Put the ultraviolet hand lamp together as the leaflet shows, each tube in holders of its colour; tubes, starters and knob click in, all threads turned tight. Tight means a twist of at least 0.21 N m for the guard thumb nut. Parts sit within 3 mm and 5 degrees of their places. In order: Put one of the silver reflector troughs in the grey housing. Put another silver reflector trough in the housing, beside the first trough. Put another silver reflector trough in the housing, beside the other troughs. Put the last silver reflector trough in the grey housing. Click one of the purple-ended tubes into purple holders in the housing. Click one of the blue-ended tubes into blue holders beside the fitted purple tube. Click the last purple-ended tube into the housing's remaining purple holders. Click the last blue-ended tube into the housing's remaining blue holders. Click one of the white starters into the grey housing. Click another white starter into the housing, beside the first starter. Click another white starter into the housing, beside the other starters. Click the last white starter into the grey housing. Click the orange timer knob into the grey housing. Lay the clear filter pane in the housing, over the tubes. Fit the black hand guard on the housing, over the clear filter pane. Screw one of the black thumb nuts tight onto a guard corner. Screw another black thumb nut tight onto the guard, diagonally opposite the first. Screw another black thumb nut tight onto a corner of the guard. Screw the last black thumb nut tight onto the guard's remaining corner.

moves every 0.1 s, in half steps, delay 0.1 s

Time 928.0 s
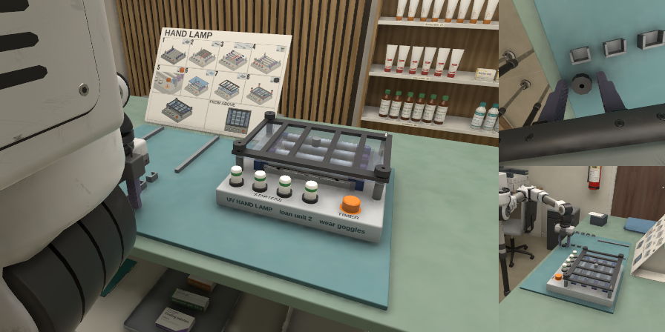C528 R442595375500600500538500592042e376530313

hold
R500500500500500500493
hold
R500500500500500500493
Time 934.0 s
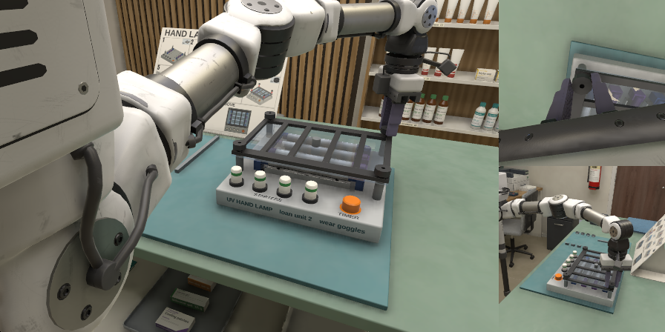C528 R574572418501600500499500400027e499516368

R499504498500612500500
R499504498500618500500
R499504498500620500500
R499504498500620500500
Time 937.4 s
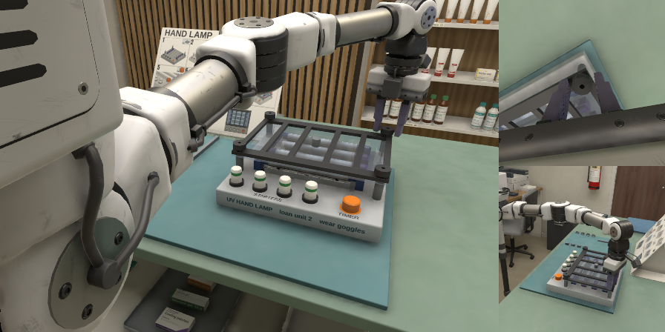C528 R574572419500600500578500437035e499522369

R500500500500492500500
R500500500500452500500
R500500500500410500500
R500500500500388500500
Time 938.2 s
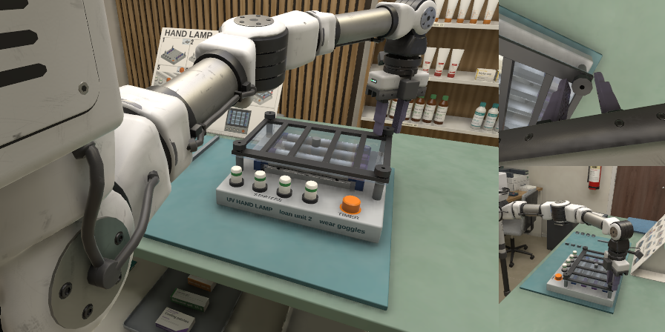C528 R573573419500600500593500536035e498522369

R499500498500380500500
R499498498500380500500
R499500498500382500500
R500500500500382500500
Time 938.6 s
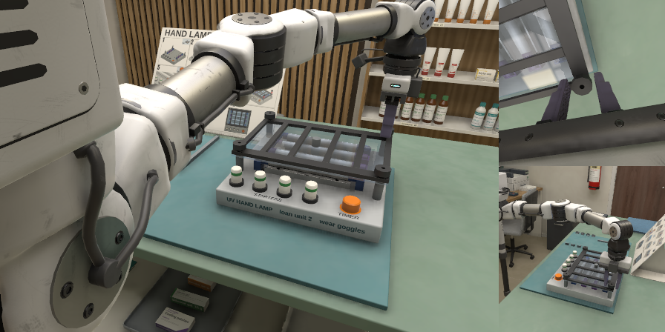C528 R573572419501600500534500594035e498521369

R502500499500382500500
R502498499500382500500
R499500498500380500500
R500500500500380500500
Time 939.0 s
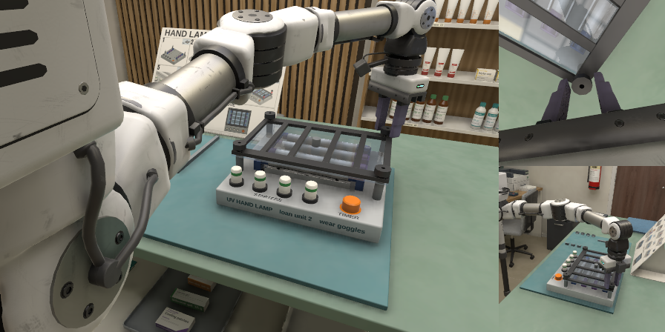C528 R573572418500600500453500588035e497520369

R500500500500382500500
R502500499499382498500
R502500499500382500500
R500500500500382500500
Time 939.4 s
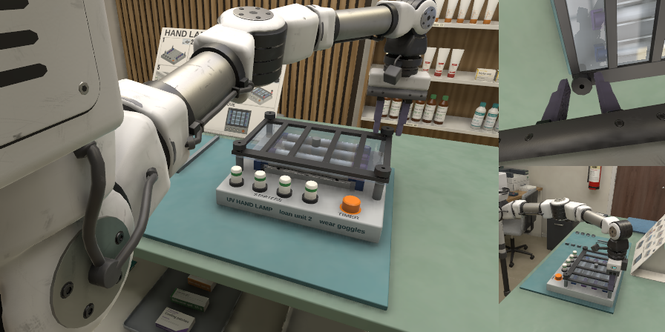C528 R573572418501600500403501523035e497519369

R502500499500382500500
R501500502500380500500
R503500500498380501500
R501500502498382501500
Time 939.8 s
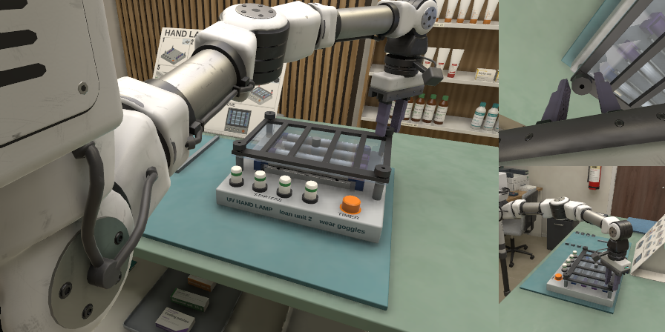C528 R574572418500600500418500442035e498519368

R500500500500382500500
R500500500500382500500
R500500500500390500493
R500500500500428500500
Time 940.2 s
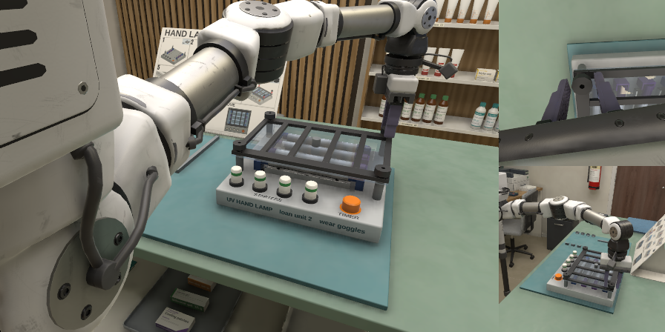C528 R574572418500600499489499401035e499518368

hold
hold
R500500500500500500493
hold
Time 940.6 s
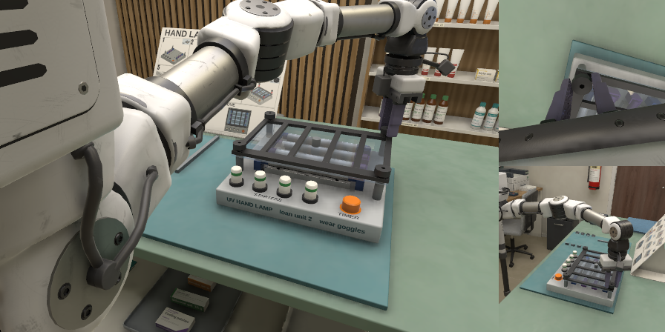C528 R574572418500600500510500401028e499517368

R500500500500508500493
R500500500500548500500
R502500499500590500500
R500500500500612500500
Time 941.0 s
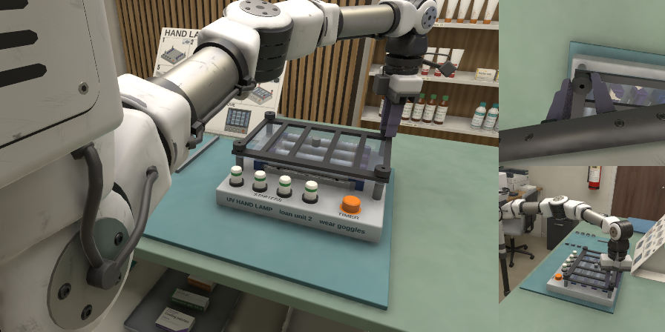C528 R574572418500600500488500401027e499518368

R500500500500618500500
R499500498500618500500
R499500498500618500500
R499500498500618500500
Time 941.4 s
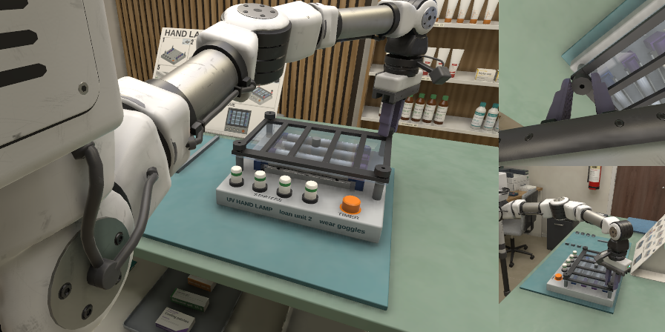C528 R574572418500600500413500450027e498519368

R500500500500620500500
R500500500500620500500
R498500501500618500500
R498500501500618500500
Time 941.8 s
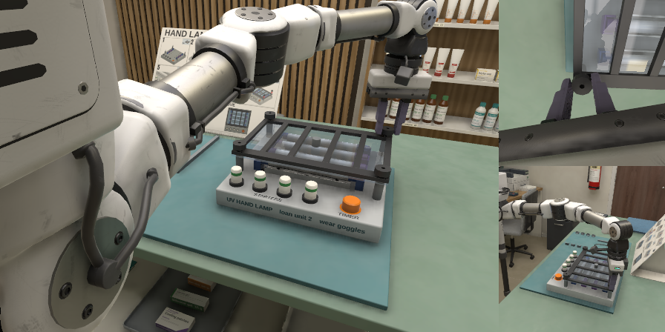C528 R574572418500600500403500522027e498520369

R498500501500618500500
R498500501500620500500
R498500501499620498500
R498500501499618498500
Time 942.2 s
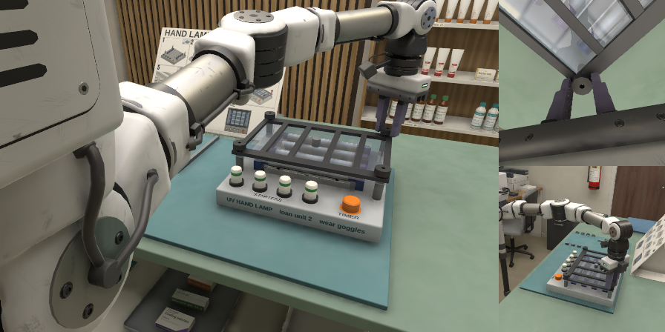C528 R573572418500600500452500588027e498520369

R500500503500618500500
R501500502500618500500
R501500502500618500500
R501500502500620500500
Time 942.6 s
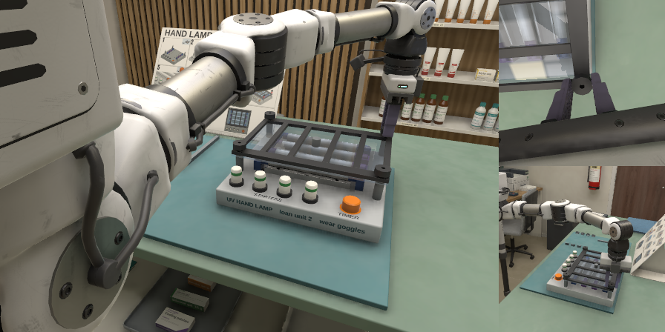C528 R573573418500600500534500594027e498521369

R501500502499620498500
R501500502500618500500
R501500502500618500500
R501500502500618500500
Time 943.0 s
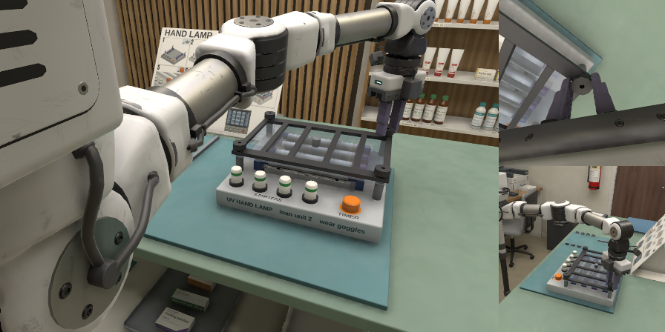C528 R574573419500600499593500537027e498522369

R501500502500620500500
R501500502500620500500
R502500499500610500500
R500500500500572500500
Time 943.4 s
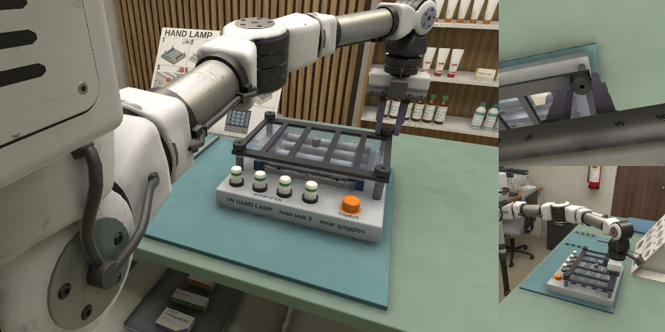C528 R574573419500600499589500455027e499523369

hold
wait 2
R500498500500500500510
R500498500500500500508
hold
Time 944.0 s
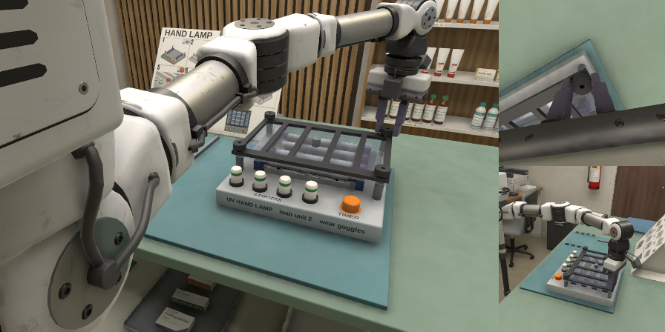C528 R574573419500600499578500437027e499523369

hold
hold
hold
R500502500500474500500
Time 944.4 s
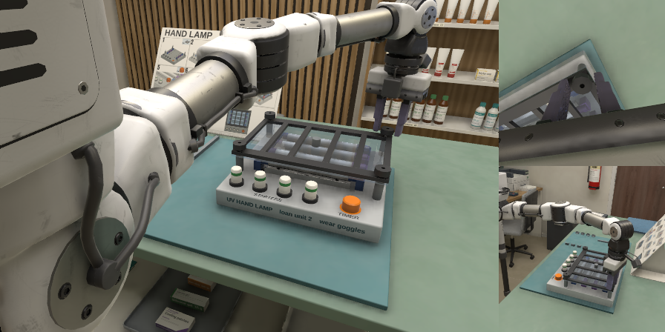C528 R574572419500600499578500437035e499523369

R500502500500430500500
R500500500500396500500
R500498500500384500500
R498500501500382500500
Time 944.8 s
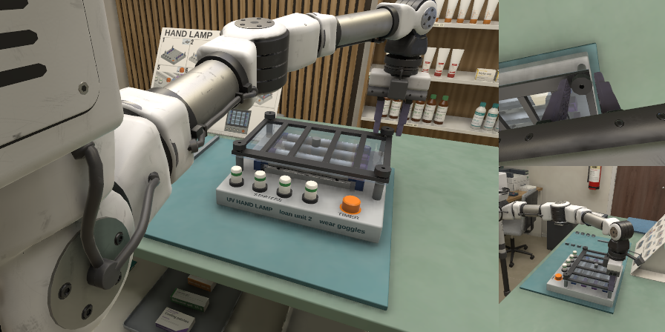C528 R574573419500600499597500474035e499522369

R498502501500382500500
R498500501500382500500
R499500498500382500500
R499500498500380500500
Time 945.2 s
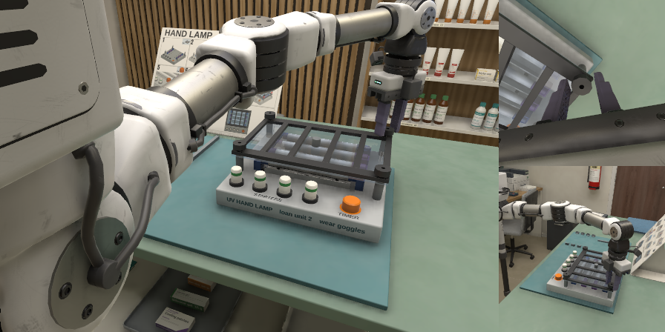C528 R574572419500600499584500555035e499522369

R500500500500380500500
R500500500500382500500
R500500497500382500500
R500500497500382500500
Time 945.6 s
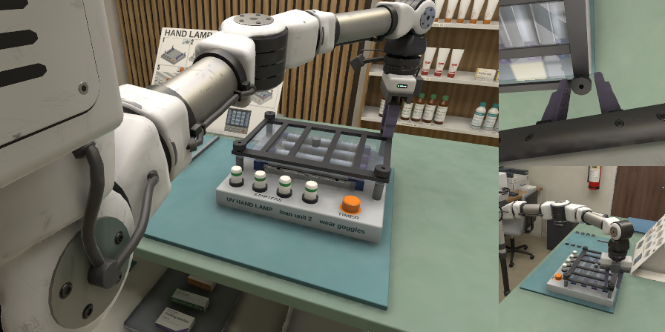C528 R573573419500600499514501599035e498521369

R502498499500382500500
R500500500500382500500
R500500500500380500500
R500500500500380500500
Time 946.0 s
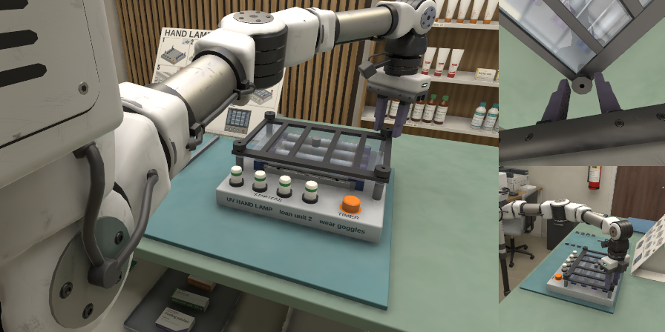C528 R573572418500600500436501577035e498521369

R502500499500382500500
R502500499500382500500
R502500499500382500500e503488497
R500500500500382500500
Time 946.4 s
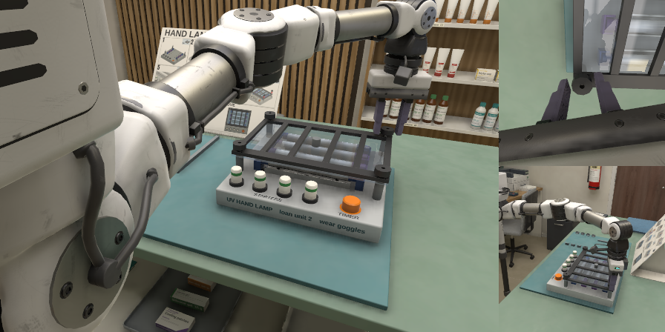C528 R574572418500600500400500502035e498520369

R501500502500382500500
R501500502498380501500
R501500502498380501500
R500500500500382500500
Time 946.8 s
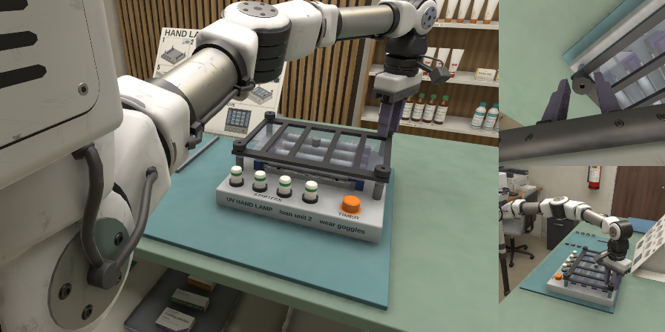C528 R574572418500600500432500427035e499518368

R500500500500382500500
R500500500500406500493
R502500499500452500500
hold
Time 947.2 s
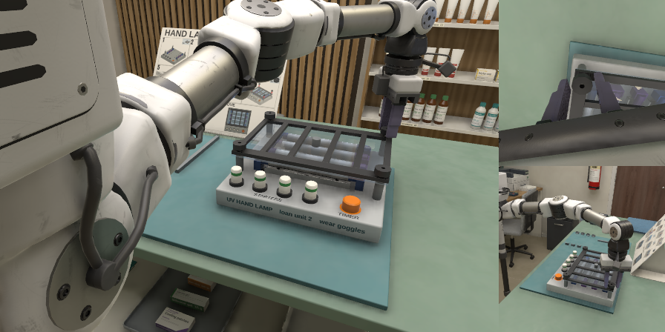C528 R574573418500600499504499400035e499517368

hold
R500500500500500500500
R500500500500500500493
hold
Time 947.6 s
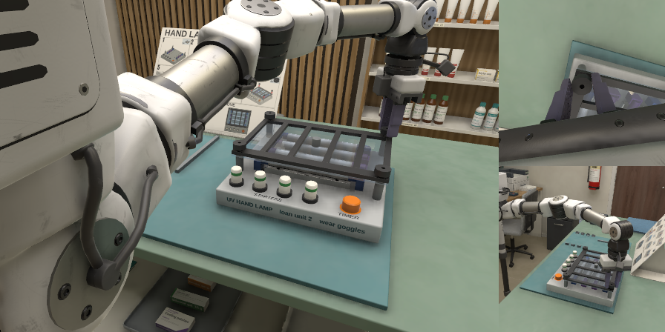C528 R574573418500600500510500401028e499517368

R500500500500500500493
R500500500500526500504
R500500500500570500500
R499500498500604500500
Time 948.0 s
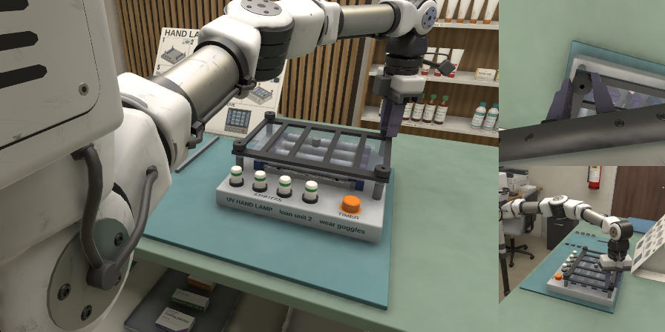C528 R574573418500600500497500400027e499517368

R499500498500616500500
R499500498500618500500
R499500498500618500500
R499500498500620500500
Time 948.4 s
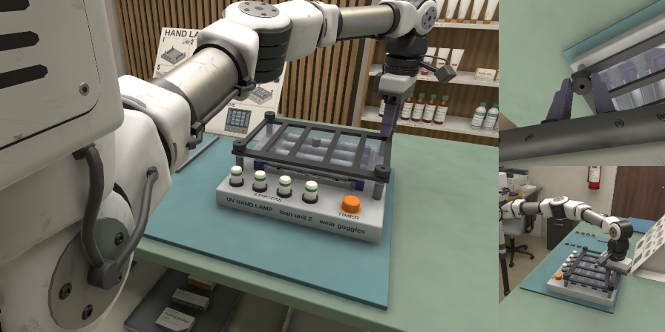C528 R574573418500600500433500426027e499518368

R498500501500620500500
R498500501500618500500
R498500501500618500500
R498500501500618500500
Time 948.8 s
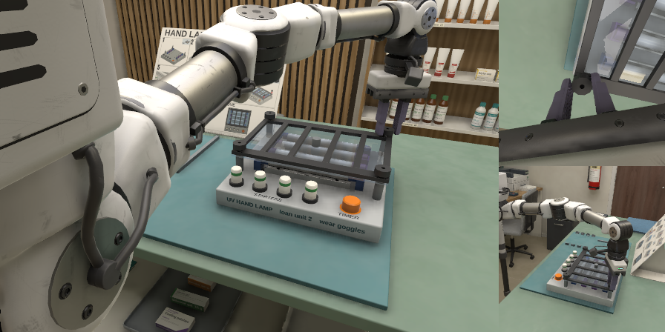C528 R574573418500600500400500502027e498519368

R498498501502618499500
R498498501502618499500
R500498503500620500500
R501498502500620500500
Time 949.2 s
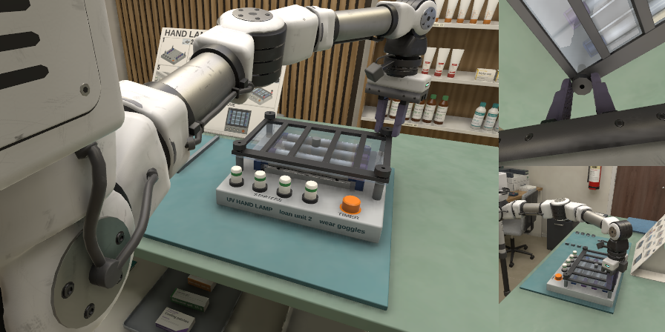C528 R573573418500600500443500582027e497520369

R501498502500618500500
R501498502500618500500
R501498502499620498500
R501498502499620498500
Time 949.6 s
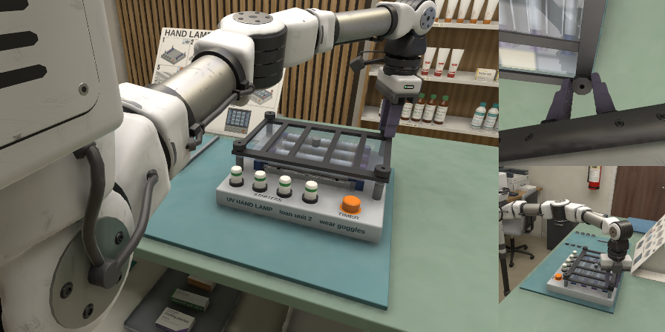C528 R573573418500600500513500599027e498521369

R501498502500618500500
R501498502500618500500
R503498500500618500500
R503498500500620500500
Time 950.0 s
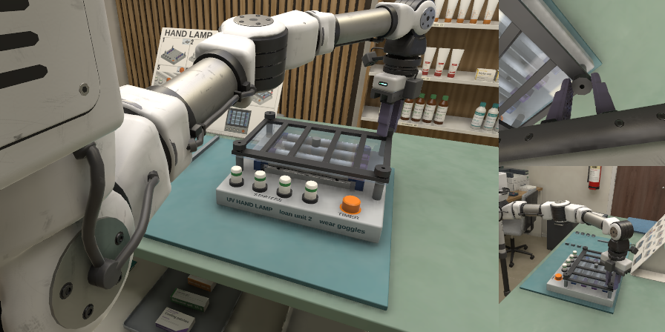C528 R573573419500600499583500556027e498522369

R503498500500620500500
R502498499500618500500
R502498499499618498500
R502498499499594498500
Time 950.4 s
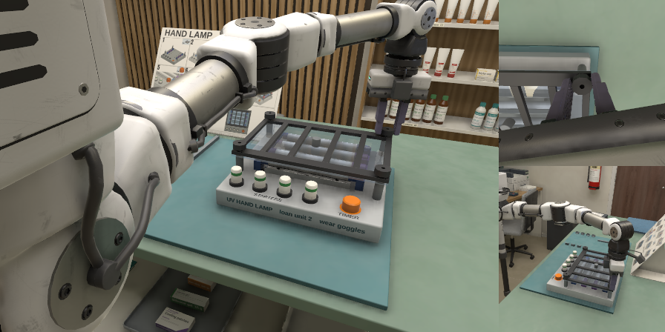C528 R574573419500600499597500475027e499522369

R502498499500550500500
hold
hold
R500498500
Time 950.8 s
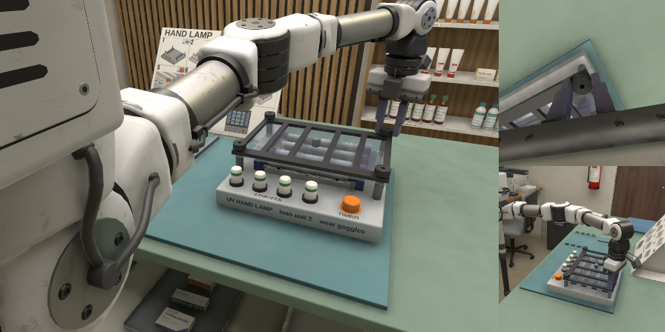C528 R574573419500600499577500437027e499523369

hold
hold
R502496499
hold
hold
R500496500502500499510
R500496500502500499508
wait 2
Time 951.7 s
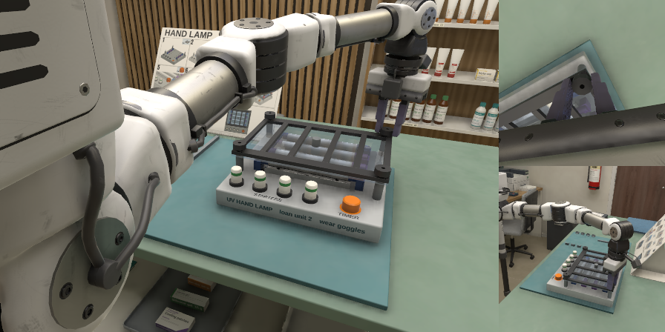C528 R574572419500600500577500437033e499523369

hold
hold
R500502500498474501500
R500500500498430501500
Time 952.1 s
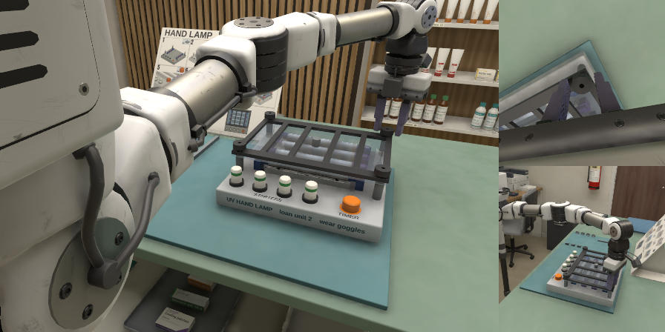C528 R574572419500600500578500438035e499522369

R500500500500396500500
R498500501500384500500
R497500500500382500500
R499500498500382500500
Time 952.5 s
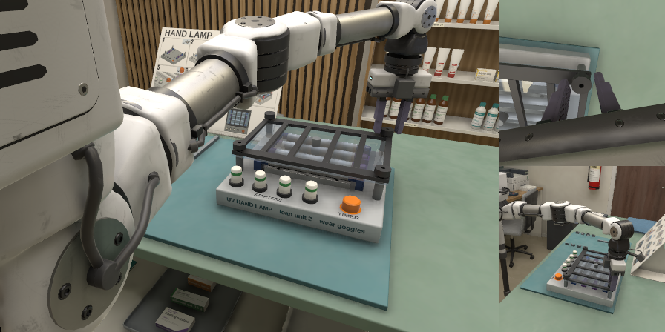C528 R574572419500600499599500515035e499522369

R499500498500382500500
R498500501500380500500
R498500501500380500500
R500500500500382500500
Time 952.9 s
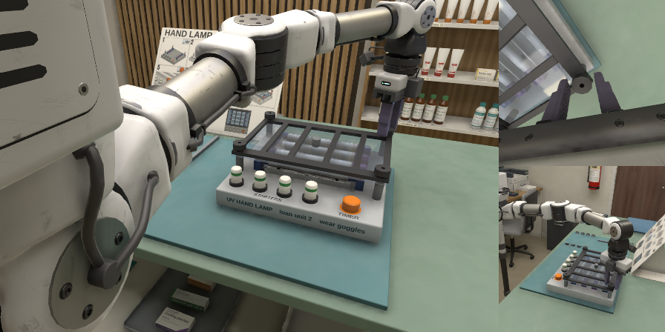C528 R573572419500600500562500578035e498521369

R499500498500382500500
R500500497500382500500
R502500499500382500500
R502500499500382500500
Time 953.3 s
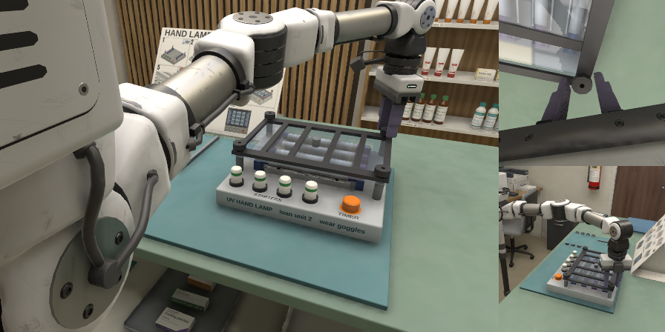C528 R573572418500600500483501599035e498521369

R500500500500380500500
R500500500500380500500
R500500500500382500500
R502500499500382500500
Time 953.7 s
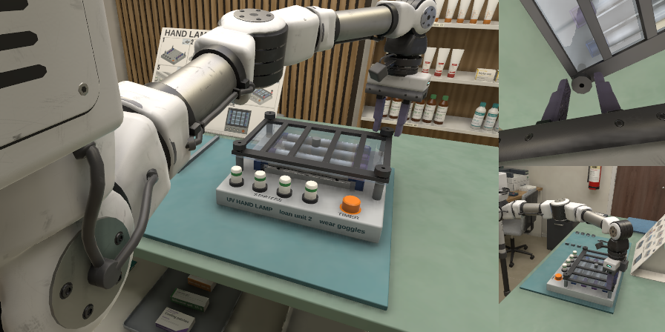C528 R573572418500600500415501553035e498520369

R502500499500382500500
R502500499500382500500
R500500500500382500500
R500498500500380500500
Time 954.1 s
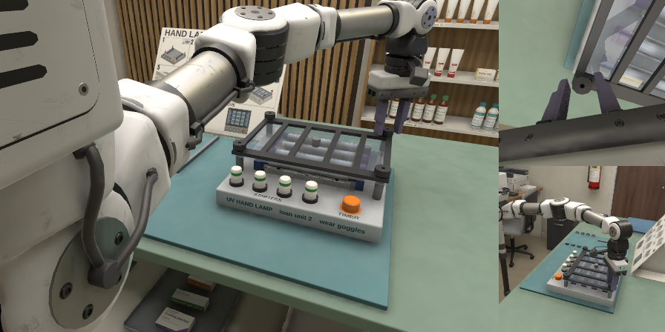C528 R574572418500600500404500472035e498519369

R501498502500380500500
R501500502500382500500
R501500502498382501500
R500500500498382501500
